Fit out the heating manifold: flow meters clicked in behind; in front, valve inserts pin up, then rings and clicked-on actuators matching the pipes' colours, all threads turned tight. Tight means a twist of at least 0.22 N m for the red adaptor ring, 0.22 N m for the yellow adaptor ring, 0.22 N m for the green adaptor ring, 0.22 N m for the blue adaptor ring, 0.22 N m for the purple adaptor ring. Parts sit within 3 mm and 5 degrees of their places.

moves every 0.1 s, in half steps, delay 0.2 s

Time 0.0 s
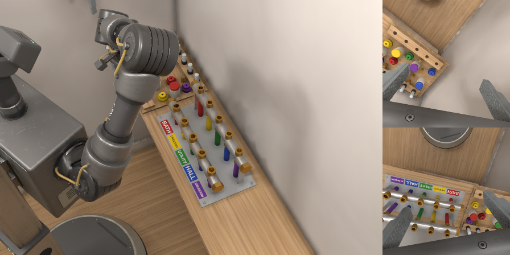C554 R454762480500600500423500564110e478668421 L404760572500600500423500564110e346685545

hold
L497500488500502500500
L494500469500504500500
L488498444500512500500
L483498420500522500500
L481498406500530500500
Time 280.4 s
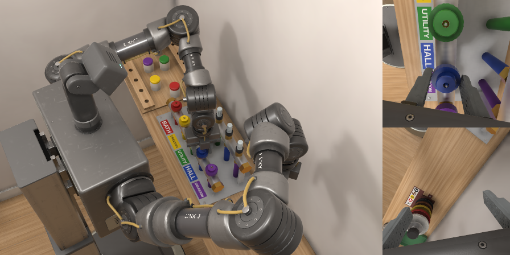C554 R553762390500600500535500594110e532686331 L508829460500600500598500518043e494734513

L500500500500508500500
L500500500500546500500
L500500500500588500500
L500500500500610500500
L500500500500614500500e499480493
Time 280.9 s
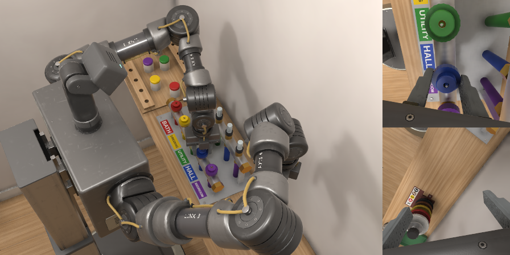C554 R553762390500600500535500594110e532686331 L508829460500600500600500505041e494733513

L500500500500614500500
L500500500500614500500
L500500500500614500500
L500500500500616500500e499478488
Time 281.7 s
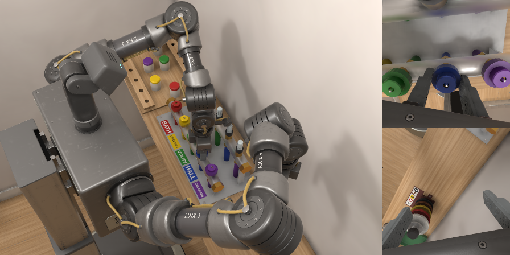C554 R553762390500600500535500594110e532686331 L508829460500600500508500400041e493726510

L499500502501616498500e498480486
L499500502501616498500
L499500502500614500500
L499500502500614500500
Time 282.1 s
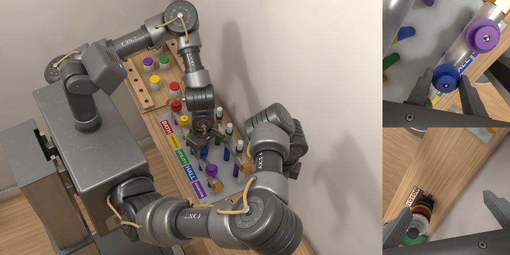C554 R553762390500600500535500594110e532686331 L508829460500600500432500427041e493723508

L499500502501616498500e498480484
L499500502501614498500
L499500502501614498500
L499500502500614500500e497482481
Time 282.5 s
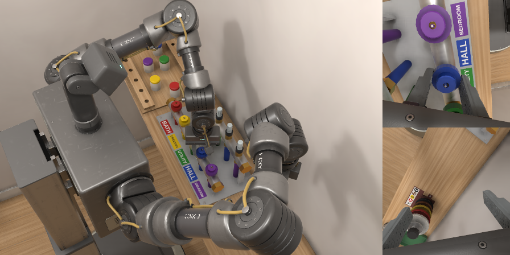C554 R553762390500600500535500594110e532686331 L508829460500600500401500511040e493720505

L500500500500614500500
L500500500500608500500
L500500500500570500500
hold
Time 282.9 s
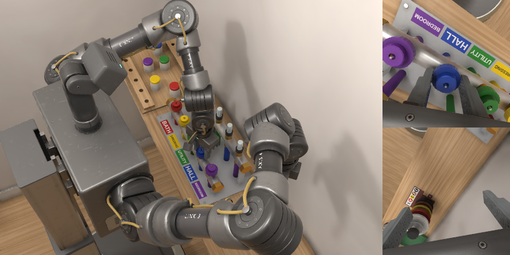C554 R553762390500600500535500594110e532686331 L508829460500600500433500574040e492716502

hold
hold
L500500500498500499510
L500500500498500499509
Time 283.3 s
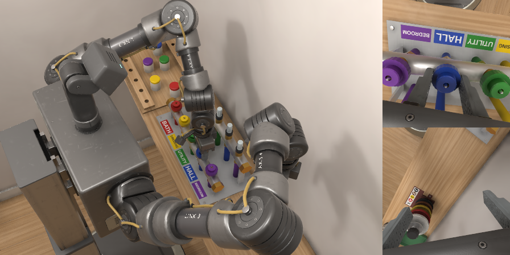C554 R553762390500600500535500594110e532686331 L508829460500600500468500595040e492715501

hold
hold
L500500500500476500500
L500500500500432500500
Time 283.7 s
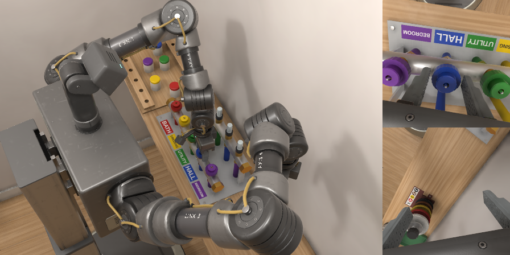C554 R553762390500600500535500594110e532686331 L508829460500600500469500595049e492715501

L500500500500400500500e502510510
L501500503500388500500
L500500500500386500500
L498500499500386500500
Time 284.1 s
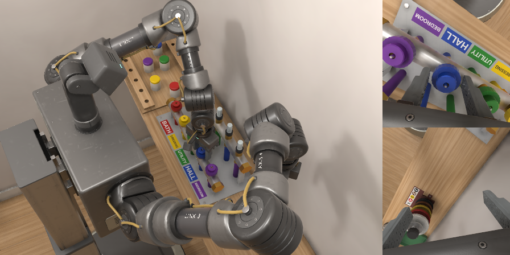C554 R553762390500600500535500594110e532686331 L508829460500600500425500567049e492716503

L499498502500386500500
L499500502500386500500e501514512
L500500500500388500500
L500500500500386500500
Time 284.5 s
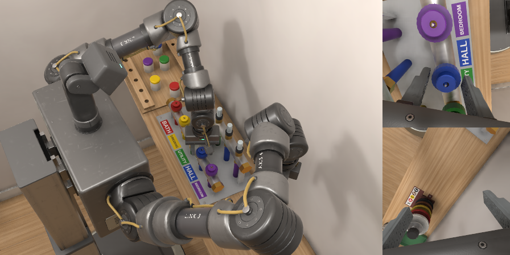C554 R553762390500600500535500594110e532686331 L508829460500600500401500490049e493720506

L500500500500386500500
L500500500500386500500e501512507
L500500500500388500500
L498500499500388500500
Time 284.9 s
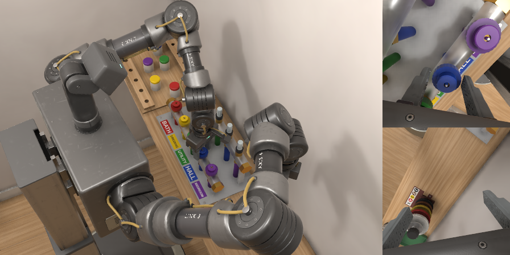C554 R553762390500600500535500594110e532686331 L508829460500600500440500420049e493724509

L498500499500386500500
L500500500500386500500
L500500500500386500500e501514507
L500500500500386500500
